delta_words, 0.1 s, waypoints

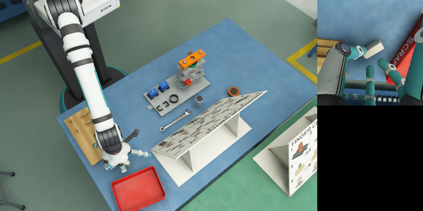R -156 973 296, 0 100 0, -19 0 -98, 33, tips 0 -25 147, 113 -36 129, 14 19 147, -14 20 146, -112 -37 129. Base. Camera 1025, 0 87 49, 100 0 0

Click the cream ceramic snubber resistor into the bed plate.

R right 1 down 17 away 1 open 1t500500499i500500500m500500500r500500500l500500500 B499500500
